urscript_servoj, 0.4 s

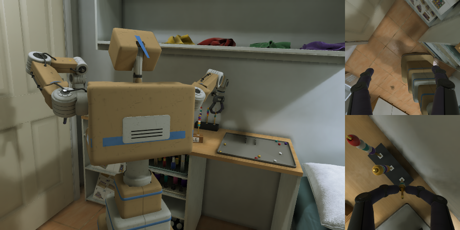R joints -53 132 -15 38 -4 67 -146, 434 -699 119, 20 1 -98, 4 -100 0, 10, tips 0 -14 130, 0 12 130. L joints 122 26 -105 98 -84 25 -110, 409 216 137, 0 0 -100, 0 -100 0, 126, tips 0 75 146, 0 -74 147. Torso joints 387. Base. Camera -936 276 521, 88 -41 -25, -41 -91 5
servoj([-0.9257, 2.3035, -0.2561, 0.6675, -0.0744, 1.1612, -2.5466]) # right
rq_move(235) # right
set_thumb([0.000, -0.014, 0.130]) # right
set_index([0.000, 0.012, 0.130]) # right
servoj([2.1302, 0.4469, -1.8389, 1.7083, -1.4669, 0.4348, -1.9178]) # left
rq_move(0) # left
set_thumb([0.000, 0.075, 0.146]) # left
set_index([0.000, -0.074, 0.147]) # left
set_torso([0.387])
set_base([0.000, 0.000, 0.0000])

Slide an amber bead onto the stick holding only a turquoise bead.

servoj([-0.9343, 2.2981, -0.2506, 0.6843, -0.0689, 1.1360, -2.5449]) # right
rq_move(255) # right
set_thumb([0.000, -0.009, 0.127]) # right
set_index([0.000, 0.006, 0.127]) # right
